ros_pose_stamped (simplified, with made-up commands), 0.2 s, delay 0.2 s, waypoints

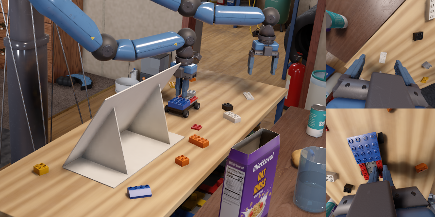R 450 232 918, 0 0 -100, -100 1 0, 16. L 683 477 995, 0 0 -100, -81 -58 0, 86. Base. Camera 1262 -1551 1687, -41 82 -39, 88 47 7
right_pose: {position: {x: 0.4499, y: 0.2319, z: 0.9178}, orientation: {x: -0.703, y: 0.711, z: 0.000, w: 0.002}}
right_gripper: {position: 0.0158}
left_pose: {position: {x: 0.6832, y: 0.4767, z: 0.9951}, orientation: {x: 0.890, y: -0.456, z: 0.000, w: 0.001}}
left_gripper: {position: 0.0858}
base: {forward: 0.0000, left: 0.0000, turn_left: 0.000}

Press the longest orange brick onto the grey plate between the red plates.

right_pose: {position: {x: 0.4547, y: 0.2231, z: 0.9328}, orientation: {x: -0.702, y: 0.713, z: 0.000, w: -0.001}}
left_pose: {position: {x: 0.6839, y: 0.4543, z: 0.9951}, orientation: {x: 0.909, y: -0.418, z: 0.002, w: 0.005}}
base: {forward: 0.0000, left: 0.0002, turn_left: 0.001}
